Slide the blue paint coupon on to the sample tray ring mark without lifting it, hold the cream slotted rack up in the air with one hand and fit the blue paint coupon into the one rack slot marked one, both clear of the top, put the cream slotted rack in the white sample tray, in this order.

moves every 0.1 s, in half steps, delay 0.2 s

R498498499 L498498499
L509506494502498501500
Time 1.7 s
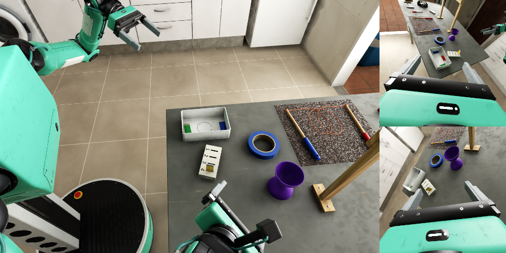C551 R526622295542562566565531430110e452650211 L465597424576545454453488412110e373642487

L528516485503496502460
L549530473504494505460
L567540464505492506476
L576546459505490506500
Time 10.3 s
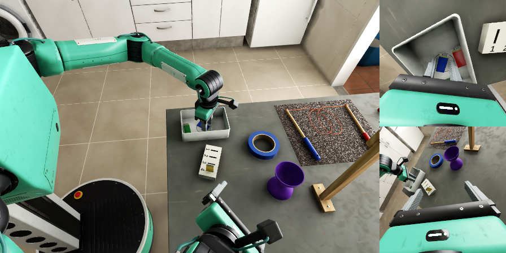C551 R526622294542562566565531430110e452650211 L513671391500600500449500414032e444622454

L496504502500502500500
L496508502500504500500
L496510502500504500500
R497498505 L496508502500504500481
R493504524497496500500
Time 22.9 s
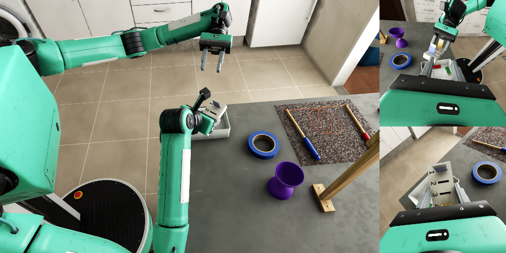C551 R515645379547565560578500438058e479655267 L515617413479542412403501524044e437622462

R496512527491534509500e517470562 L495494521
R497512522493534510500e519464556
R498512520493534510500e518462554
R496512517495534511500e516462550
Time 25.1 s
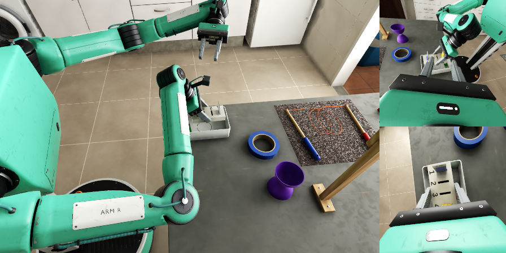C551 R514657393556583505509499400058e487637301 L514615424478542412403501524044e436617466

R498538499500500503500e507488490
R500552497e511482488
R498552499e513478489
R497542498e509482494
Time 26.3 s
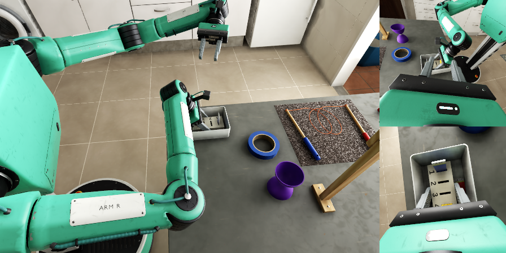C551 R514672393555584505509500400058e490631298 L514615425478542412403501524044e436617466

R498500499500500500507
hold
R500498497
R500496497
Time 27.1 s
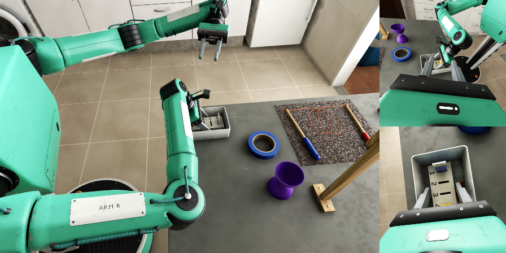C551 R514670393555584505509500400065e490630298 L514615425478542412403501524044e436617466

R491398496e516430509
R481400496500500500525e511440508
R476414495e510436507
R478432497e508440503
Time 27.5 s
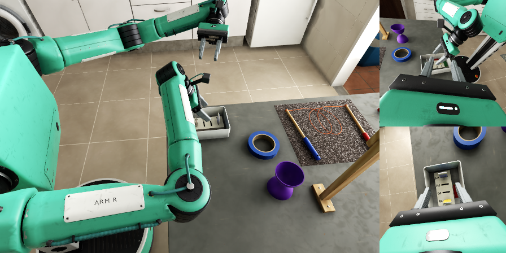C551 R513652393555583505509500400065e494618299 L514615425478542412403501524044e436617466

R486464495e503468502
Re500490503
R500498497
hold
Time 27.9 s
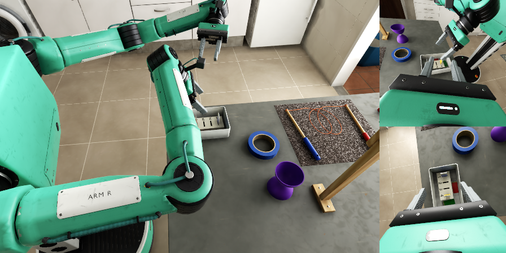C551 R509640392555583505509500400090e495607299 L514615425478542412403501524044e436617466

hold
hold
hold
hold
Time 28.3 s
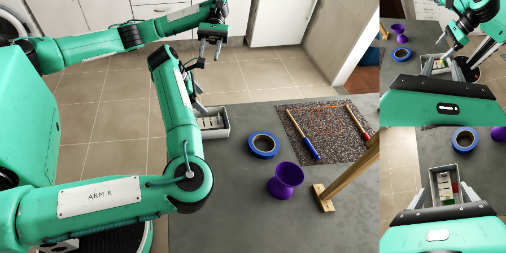C551 R509640392555583505509500400090e495606299 L514615424478542412403501524044e436617466

hold
hold
hold
hold
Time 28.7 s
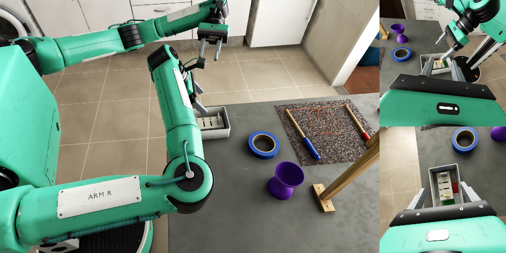C551 R510640392555583505509500400090e495606299 L514615425478542412403501524044e436617466

done
